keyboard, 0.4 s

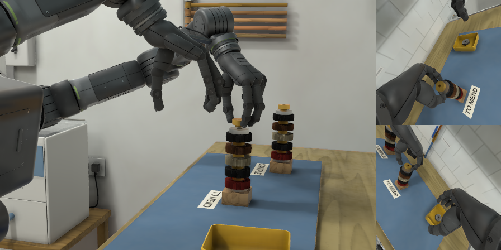R -5 113 827, 0 100 0, 99 0 14, 67, tips 15 5 124, 21 87 125, 4 88 125, -12 88 122, -27 90 109. L 108 171 1027, 0 100 1, -61 -1 79, 34, tips 15 -22 124, 24 -71 126, 6 -72 125, -10 -42 58, -22 -41 52. Camera 1233, 0 18 98, 100 -1 0

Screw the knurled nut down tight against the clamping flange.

R> x1 L> d1 s1 q47 index 0 1 0 ring 0 1 4 little 0 0 3
